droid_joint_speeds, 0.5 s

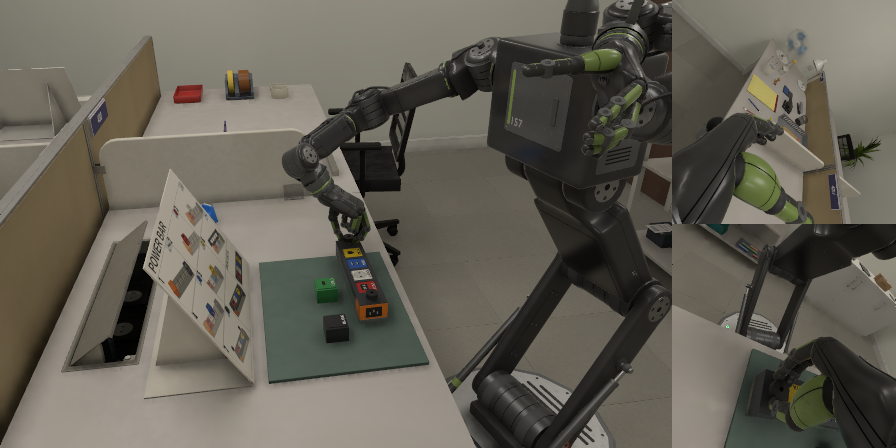R joints 55 44 -68 82 99 -99 -115, 394 -242 77, 0 0 -100, -86 50 0, 19, tips 15 30 124, 24 65 125, 7 64 125, -10 42 56, -22 42 51. L joints 15 125 14 140 -119 78 15, 421 369 557, 99 -6 -14, -1 -94 34, 96, tips 15 12 123, 21 -106 124, 4 -106 125, -13 -107 122, -28 -104 102. Torso joints 439. Base. Camera 929 848 734, -37 -81 -46, -90 43 -1

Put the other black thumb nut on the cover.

[-0.26, 0.32, 0.22, 0.28, 0.14, 0.65, 0.88, 0.96, 0.004, 0.014, -0.004, -0.001, -0.008, -0.003, -0.002, -0.007, -0.003, 0.000, 0.000, 0.000, 0.000, 0.000, 0.000, 0.00, 0.00, -0.01, 0.00, -0.01, 0.00, 0.00, 0.00, 0.000, 0.000, 0.000, 0.000, 0.000, 0.000, 0.000, 0.000, 0.000, 0.000, 0.000, 0.000, 0.000, 0.000, 0.000, 0.001, 0.000, 0.000, 0.000]
